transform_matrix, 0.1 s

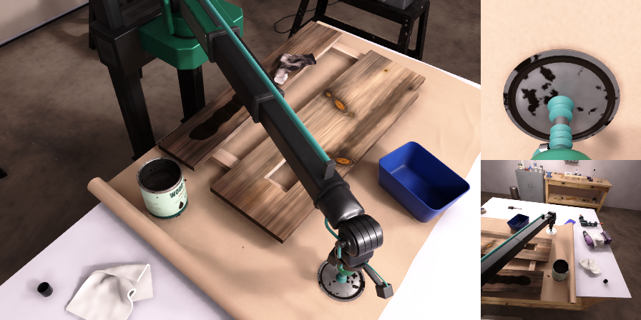R 960 -449 4, 0 0 -100, 0 -100 0, 0. Camera 1034 -892 885, -41 49 -77, 77 64 0
matrix: 1.000 0.000 0.001 0.960 0.000 -1.000 0.000 -0.449 0.001 0.000 -1.000 0.004; gripper: 0.000

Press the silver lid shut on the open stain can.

matrix: 1.000 0.000 0.000 0.959 0.000 -1.000 0.000 -0.450 0.000 0.000 -1.000 0.003
